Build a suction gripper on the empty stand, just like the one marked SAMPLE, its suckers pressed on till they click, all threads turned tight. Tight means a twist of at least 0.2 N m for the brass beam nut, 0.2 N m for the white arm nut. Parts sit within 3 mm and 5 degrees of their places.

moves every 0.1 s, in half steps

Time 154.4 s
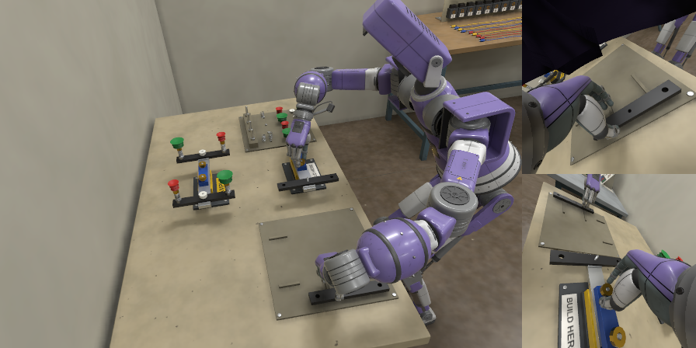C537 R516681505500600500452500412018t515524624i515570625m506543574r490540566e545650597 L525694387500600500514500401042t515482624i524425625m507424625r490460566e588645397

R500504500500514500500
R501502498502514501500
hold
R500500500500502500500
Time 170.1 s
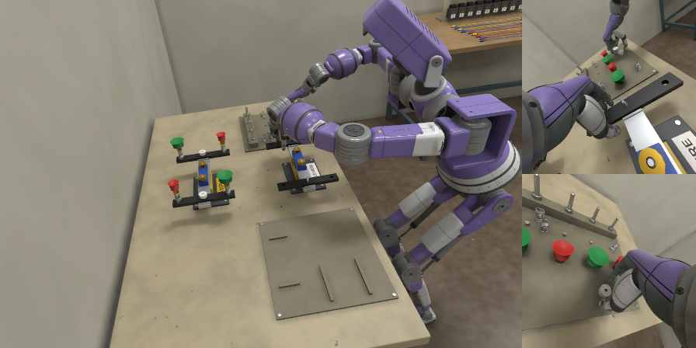C537 R519700621500600500408500538022t515521624i515572625m506543574r490541566e612641639 L500687544500600501516501401042t515482624i524425626m506425625r490460566e548641463

R500514500
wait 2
Rt500501500i499499500
Rt500504500i499495500
hold
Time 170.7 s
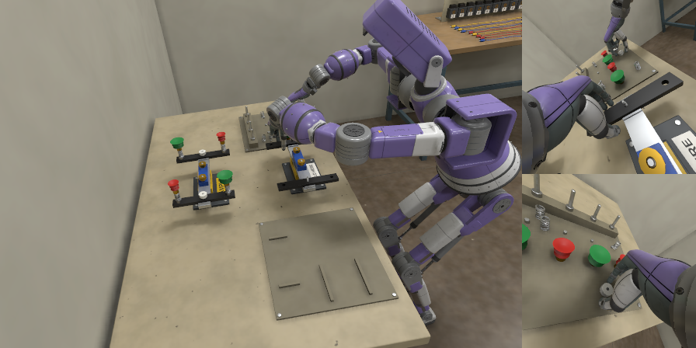C537 R519702621500600500408500538020t515522624i515571625m506543574r490541566e612641639 L500687544500600501516501401042t515482624i524425626m506425625r490460566e548641463

Rt500504500i500495500
Rt500504500i500494500
Ri500494500
Rt500503500i501494500
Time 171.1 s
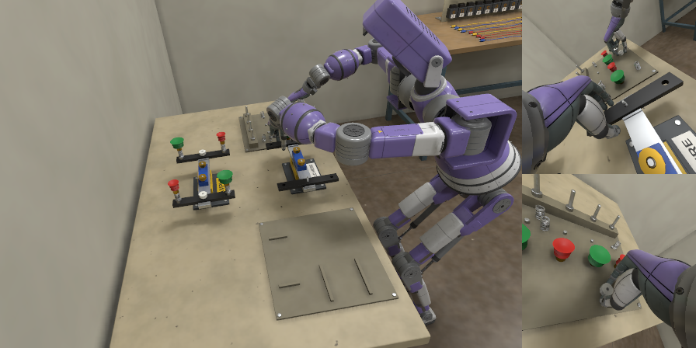C537 R519701621500600500408500538013t515527624i515565626m506543574r490541566e612641639 L500687544500600501516501401042t515482624i524425626m506425625r490460566e548641463

Rt500501500i500497499
Rt500507498i501492497m500500499r500500499
Rt501514496i502486495m500500497r500500497
Rt502518495i503483495
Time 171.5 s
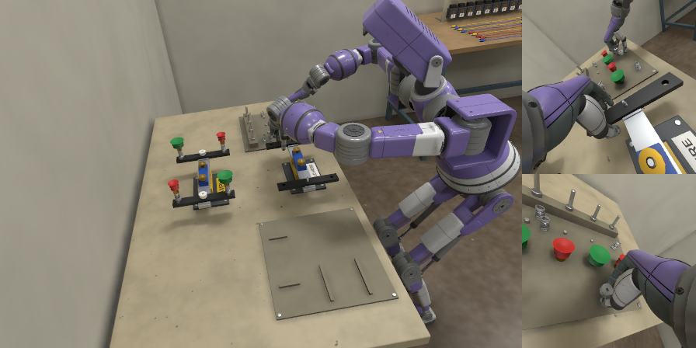C537 R519702621500600500408500538011t515527624i515563625m506544573r490541565e612641639 L500687544500600501516501401042t515482624i524425626m506425625r490460566e548641463

Ri503484495m500500497r500500497
Rm500500497r500500497
Rm500500497
Rm500500497r500500497
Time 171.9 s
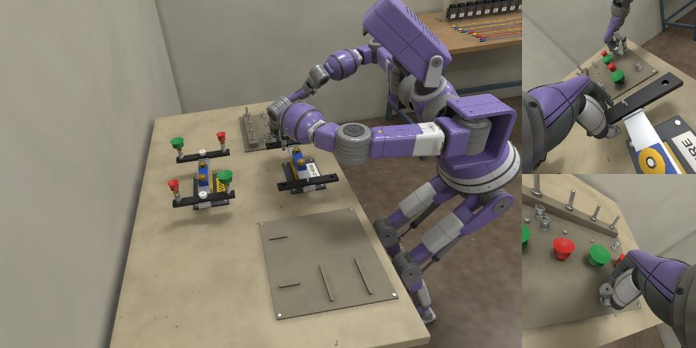C537 R519702621500600500408500538010t515528624i516562625m506544569r490541560e612641639 L500687544500600501516501401042t515482624i524425626m506425625r490460566e548641463

hold
R500480494500498500500m500500497r500501497 L500482500e500482500
R501456485500496500500 L501460496
R502446456500490500500m500500497r500501498 L508450469500496500500
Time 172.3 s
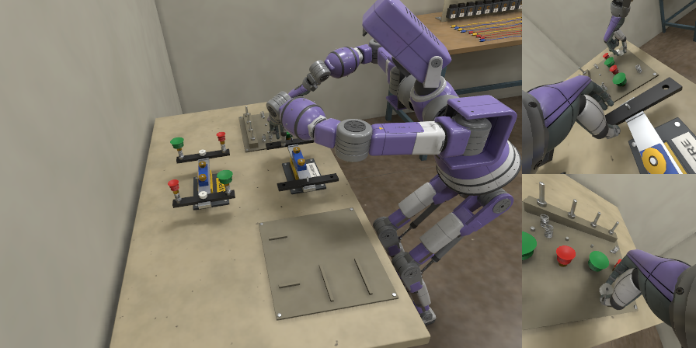C537 R519695619500600500407500536010t515528624i516562625m506544566r490542557e613641639 L501681543500600501517501401042t515482624i524425626m506425625r490460566e548638462

R500452422500482500500 L515456435500492500500
R497460398500476500500m500500497r500501499 L517464409500492500500
R498470390500474500500 L521472397501492498500e525482399
R501474389501474498500 L524476394501490498500e534478397
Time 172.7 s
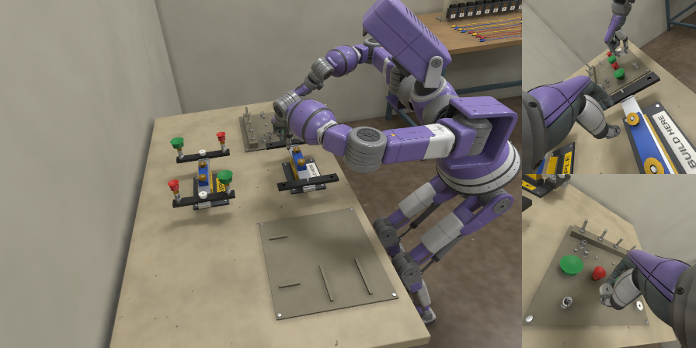C537 R519688597499600500402499519010t515528624i516562625m506544563r490542556e606641638 L505674524500600501523501403042t515482624i524425626m506425625r490460566e552633444

R500474391501474498500m500501499r500501499 L524478394498490499500
R498476390500474500500 L522478394498490499500
R499476388498474499500 L523480392499490497500
R499474388498474499500 L523478392501490498500e552496418
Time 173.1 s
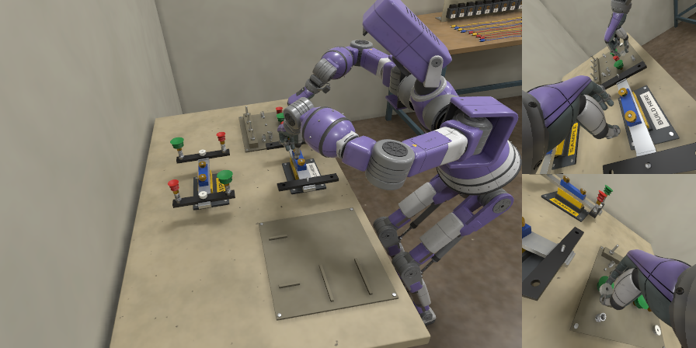C537 R519682573500600500400500500011t515528624i516563625m506545562r490543555e590641635 L510669500500600500531501405042t515482624i524425626m506425625r490460566e561631423

R499476392500474500500e416488466 L521478396500490500500e556494426
R499478392500474500500e416484460 L523480396498490499500e559496435
R500478391498474499500 L523480396499490497500e560502440
R500480391500474500500 L521478396501490498500e559498448
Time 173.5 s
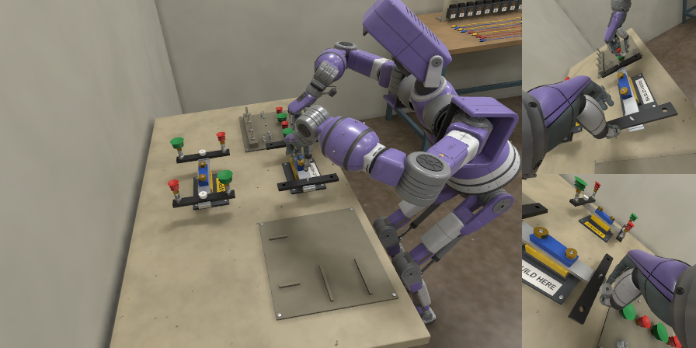C537 R519677549500600500402500480011t515528624i516563625m506545562r490543555e571638626 L514664477500600501538501408042t515482624i524425626m506425625r490460566e574631408

R500484391500474500500 L521478396500492500500
R498488390500474500500 L522478394498490499500
R499492386498472499500e429490426 L522478394498490499500
R499496388498472499500t503516495e437490423 L521478397498490499500
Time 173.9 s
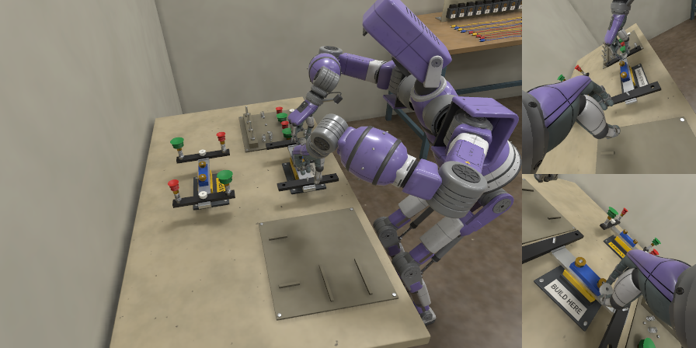C537 R518675525500600500408500460011t515528624i516563625m506545562r490543555e554636611 L519659454499600500545501411042t515482624i524425626m506425625r490460566e588631398

R500498391499474502500e443494418 L522480402498490499500
R501500389499474502500e448494414 L518484418501492498500
R501502387498474499500e455494412 L514486439
R500506391498474499500 L507494466498498499500
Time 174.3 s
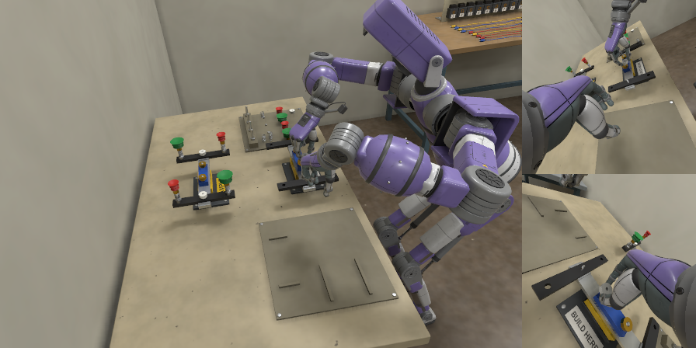C537 R518675500500600500418500443010t517528624i516563625m506545562r490543555e542634592 L523656438500600500549501413042t515482624i524425626m506425625r490460566e597632393

R499508394500474500500 L502498488
R498512417499480502500
R499518445497486501500
R499514472
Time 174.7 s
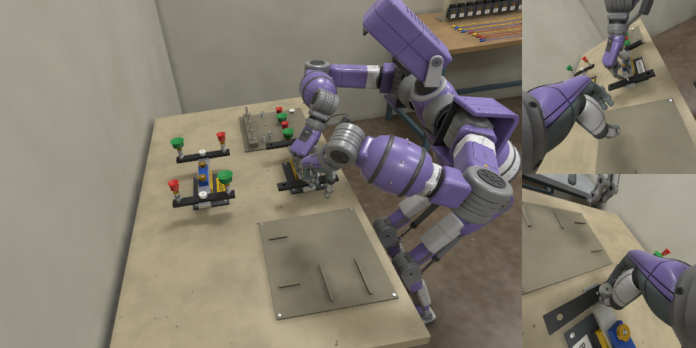C537 R518678484500600500426500432010t517528624i516563625m506545562r490543555e537636577 L523656437500600500550500413042t515482624i524425626m506425625r490460566e598632393

R498506493
R500500500
hold
hold
R501502503
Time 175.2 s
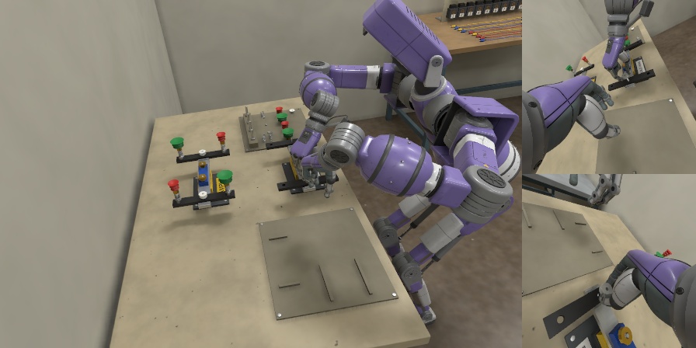C537 R518678484500600500426500432010t517528624i516563625m506545562r490543555e537637576 L523656437500600500550500413042t515482624i524425626m506425625r490460566e598632393

hold
R501506503t500516496
R501510503
R500512500
